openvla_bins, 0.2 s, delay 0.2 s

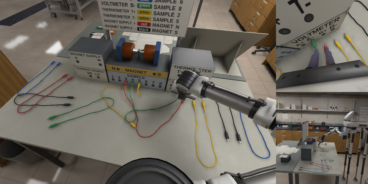R 231 13 694, 24 22 94, 89 34 -31, 22. Base. Head 12 49. Camera 596, 0 -66 -75

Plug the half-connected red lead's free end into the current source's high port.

129 130 128 129 130 131 50 128 128 128 128 128
